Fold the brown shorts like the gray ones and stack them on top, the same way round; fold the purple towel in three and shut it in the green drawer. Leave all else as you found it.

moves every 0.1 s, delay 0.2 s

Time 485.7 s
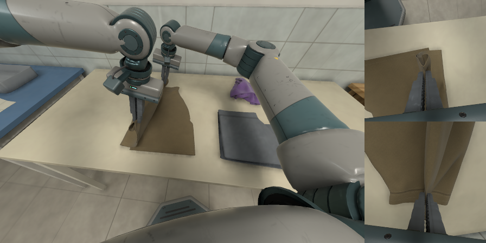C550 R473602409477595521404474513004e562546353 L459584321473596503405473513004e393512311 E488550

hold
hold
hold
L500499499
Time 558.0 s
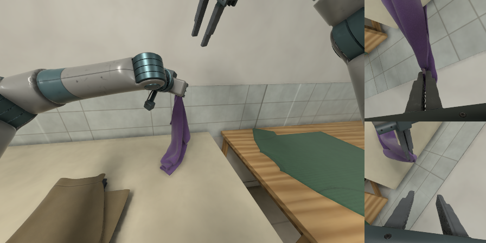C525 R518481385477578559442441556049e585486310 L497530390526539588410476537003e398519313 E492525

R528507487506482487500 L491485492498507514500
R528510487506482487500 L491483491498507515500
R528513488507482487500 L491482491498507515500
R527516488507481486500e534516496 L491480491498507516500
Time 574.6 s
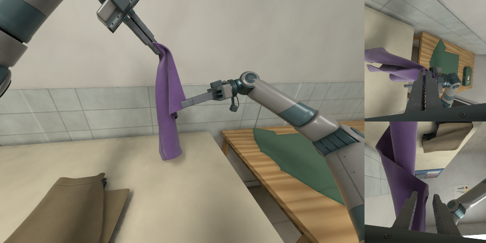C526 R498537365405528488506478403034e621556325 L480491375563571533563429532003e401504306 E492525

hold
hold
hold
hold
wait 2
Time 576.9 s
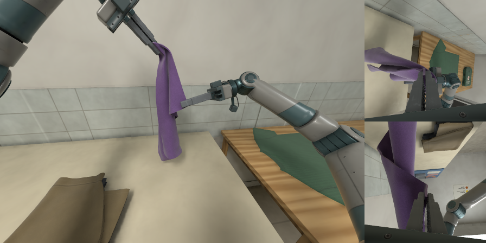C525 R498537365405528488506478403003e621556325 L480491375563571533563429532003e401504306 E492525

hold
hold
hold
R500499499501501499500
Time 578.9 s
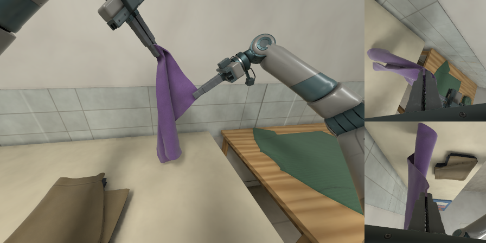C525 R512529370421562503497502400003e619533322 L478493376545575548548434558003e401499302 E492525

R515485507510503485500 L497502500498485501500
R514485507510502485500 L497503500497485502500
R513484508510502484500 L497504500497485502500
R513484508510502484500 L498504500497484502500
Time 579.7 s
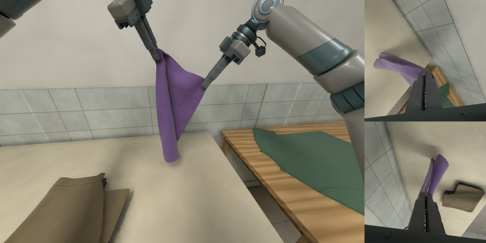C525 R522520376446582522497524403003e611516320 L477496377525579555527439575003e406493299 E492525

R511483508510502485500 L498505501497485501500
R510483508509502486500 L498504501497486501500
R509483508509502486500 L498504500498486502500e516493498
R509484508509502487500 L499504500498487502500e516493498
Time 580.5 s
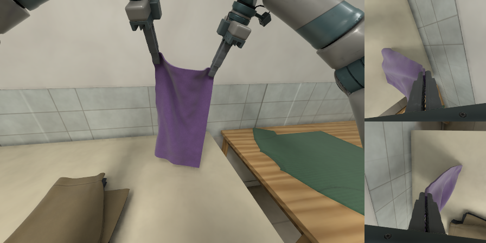C525 R529509382476588542504544410003e601502317 L476500379505583555504445583003e415488298 E492525

R505486506507501489500 L499504499499490501500
R505487506507501490500 L499504499499491501500
R504487505507501491500 L499503499499491500500
R503488504506501492500 L499503499499492500500
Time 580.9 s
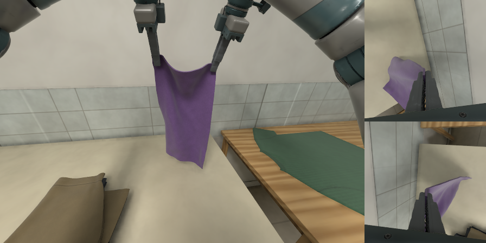C525 R531506384486587548507549413003e597498315 L476501379498584554496446584003e419487298 E492525

L499502499499494500500
hold
hold
hold
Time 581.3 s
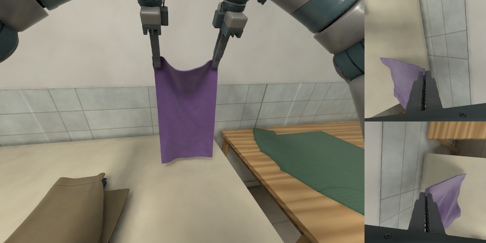C525 R532503386493585552511553416003e595495314 L476503379493585553489447584003e422487299 E492525

hold
hold
hold
hold
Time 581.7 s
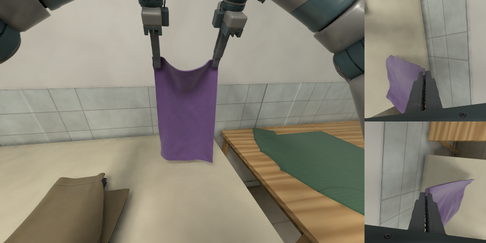C525 R532502386493585553511553416003e595495314 L476503379493585552489447584003e422487299 E492525

hold
hold
hold
hold
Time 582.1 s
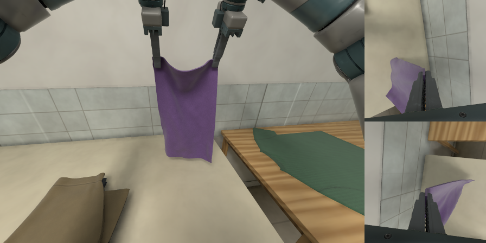C525 R532502386493585553511553416003e595495314 L476503379493585552489447584003e422487299 E492525

hold
hold
hold
hold
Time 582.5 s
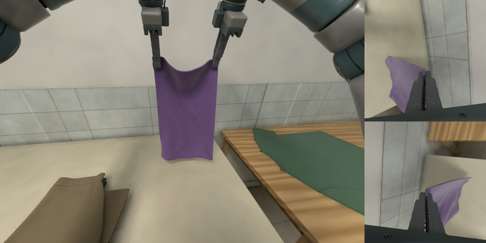C525 R532502386493585553511553416003e595495314 L476503379493585552489447584003e422487299 E492525

hold
hold
hold
hold
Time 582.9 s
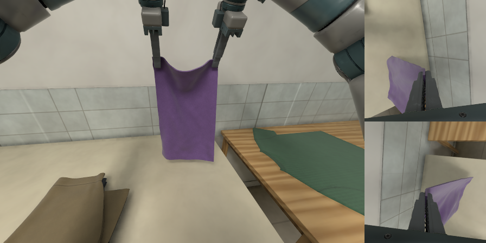C525 R532502386493585553511553416003e595495314 L476503379493585552489447584003e422487299 E492525

hold
hold
hold
hold
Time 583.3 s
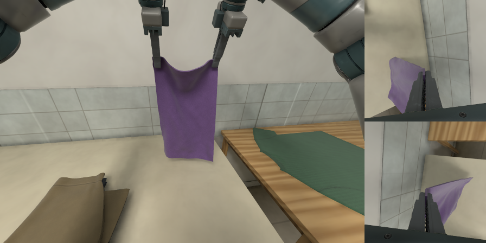C525 R532502386493585553511553416003e595495314 L476503379493585552489447584003e422487299 E492525

hold
hold
hold
hold
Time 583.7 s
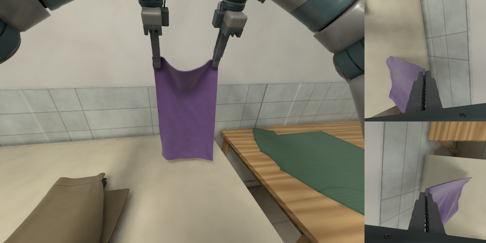C525 R532502386493585553511553416003e595495314 L476503379493585552489447584003e422487299 E492525

hold
hold
hold
hold
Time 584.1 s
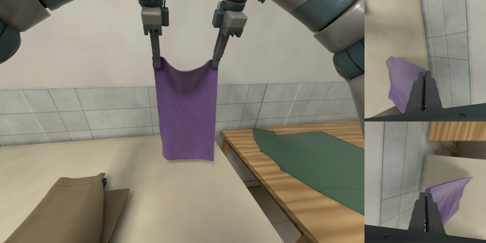C525 R532502386493585553511553416003e595495314 L476503379493585552489447584003e422487299 E492525

hold
hold
hold
hold
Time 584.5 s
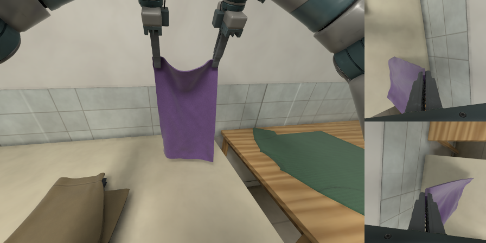C525 R532502386493585553511553416003e595495314 L476503379493585552489447584003e422487299 E492525

hold
hold
hold
hold
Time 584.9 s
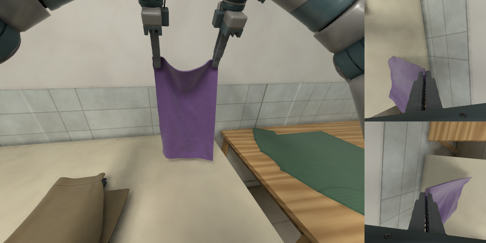C525 R532502386493585553511553416003e595495314 L476503379493585552489447584003e422487299 E492525

hold
hold
hold
R499499499
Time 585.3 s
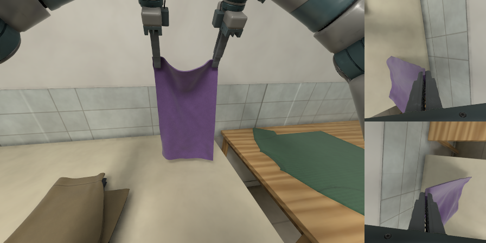C525 R532502386493585553511553416003e595495314 L476503379493585552489447584003e422487299 E492525

R499500500 L497500499
R499501502 L495501501
R499503503 L492503502
R498504504 L490504503
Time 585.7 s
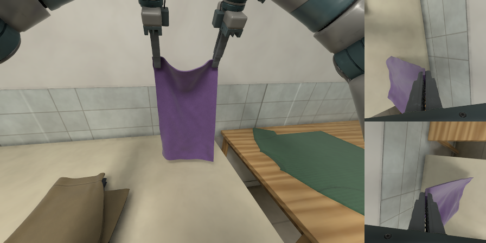C525 R532503386493585553511553416003e595495315 L476503379493585552489447584003e422487299 E492525

R498504504 L489505503500500500500
R498505505 L489505503
R498505505 L488505503
R498506505 L488505503
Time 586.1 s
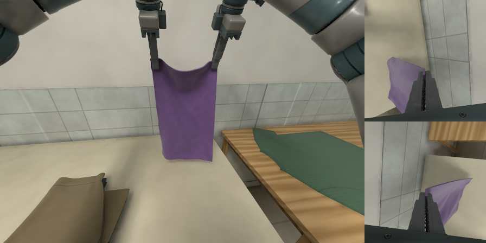C525 R532504388493585553511553416003e595496315 L473504381493585552489447584003e419489299 E492525

R498506505 L488506504
R497505505 L488506504
R498505505 L488506503
R498504505 L489505503
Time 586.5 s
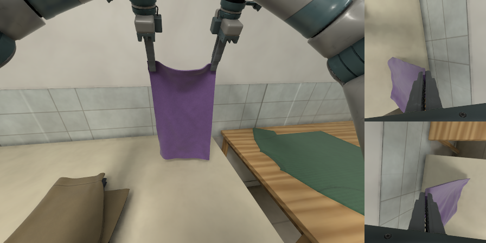C525 R532506390493585553511553416003e595498317 L470506382493585552489447584003e416490300 E492525

R498504504 L491504502
R499503503 L492503502
hold
R499500500
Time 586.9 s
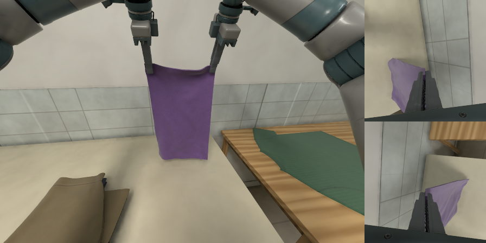C525 R531508392493585553511553416003e594499318 L467508384493585552489447584003e414492301 E492525

hold
hold
E500503
E500521
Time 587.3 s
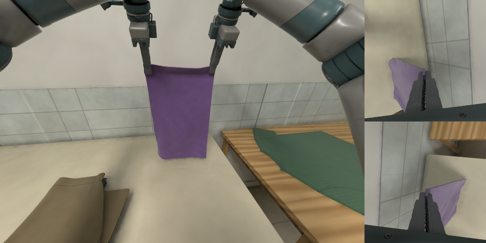C525 R531509393493585553511553416003e594499318 L466509384493585552489447584003e413492301 E492525

E500549
E500575
E500585
E500571
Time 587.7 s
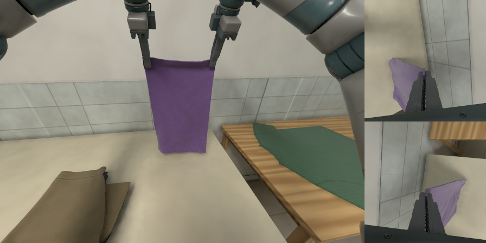C532 R531506393493585553511553416003e594497318 L466506385493585552489447584003e413489301 E492531

hold
hold
hold
hold
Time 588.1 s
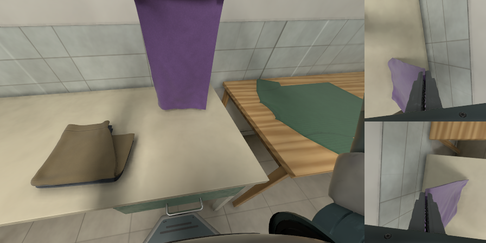C548 R532500396493585553511553416003e594491321 L466501387493585552489447584003e413484304 E492547

hold
hold
hold
hold
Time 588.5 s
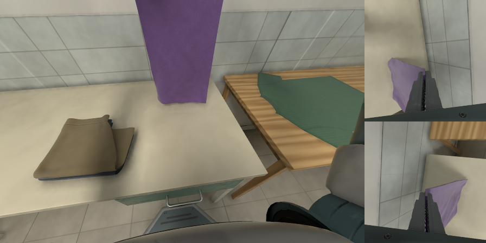C548 R532500396493585553511553416003e594490321 L466500387493585552489447584003e413483304 E492548

hold
hold
hold
hold
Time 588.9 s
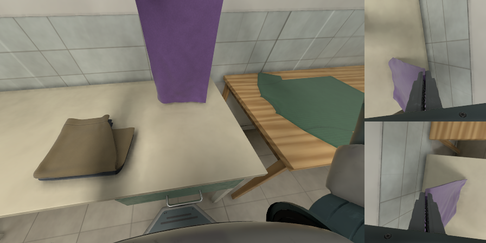C548 R532500396493585553511553416003e594490321 L466500387493585552489447584003e413483304 E492548

hold
hold
hold
R500505495499500500500e502500499 L499504494499501500500e497501499
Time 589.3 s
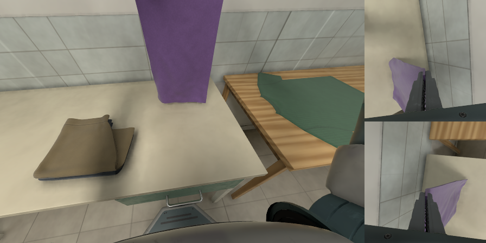C548 R532500396493585553511553416003e594490321 L466500387493585552489447584003e413483304 E492548

R501510490498500500500e505502499 L499510490498501500500
R502515486497500499500 L500514485497500500500
R502516483496500499500 L501516483496500499500
R502518481496500499500 L501518481496500499500
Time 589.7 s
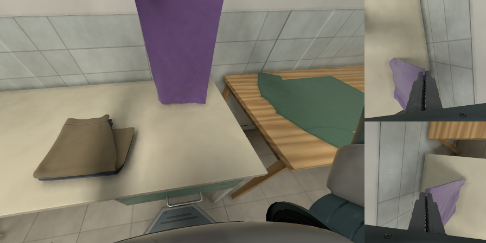C548 R532503394494586551510552415003e596490320 L466503385494586551490448585003e411483303 E492548

R502518479496500499500 L501519479496500499500
R503519476496500499500 L502519476495500499500
R503519474495500499500 L502519474495500499500
R504520472495500499500 L503519472495500499500
